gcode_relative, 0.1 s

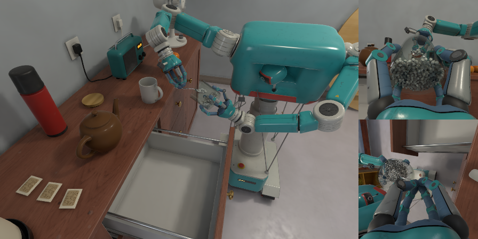R 325 -410 317, 25 54 -80, -62 -55 -56, 1, tips 0 -6 122, 9 0 125, 0 8 124, -8 0 123. L 326 -292 275, 0 -86 52, -66 39 65, 81, tips 0 47 123, 50 0 123, 0 -48 123, -46 0 123. Camera 1022 -207 770, -71 -22 -67, -28 96 -2

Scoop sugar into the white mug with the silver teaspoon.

T1 G91 G1 X0.6 Y-2.8 Z0.2 A0.5 B3.3 C-0.3 S0.0
T2 G91 G1 X0.0 Y0.0 Z0.0 A0.0 B0.0 C0.0 S66.5
